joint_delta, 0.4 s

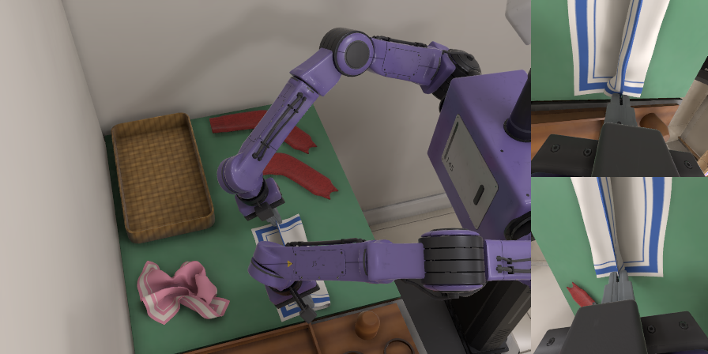R joints 118 2 32 70 4 -93 -38, 511 -95 829, -38 -4 -92, 92 10 -38, 2. L joints 124 10 30 82 1 -84 -32, 487 127 829, -37 -4 -93, -92 -10 37, 2. Torso joints 650. Base. Camera 688 678 1976, -12 -61 -78, -98 19 1

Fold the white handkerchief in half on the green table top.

R423472492383506468485508 L430474496400504478484509 B500500500
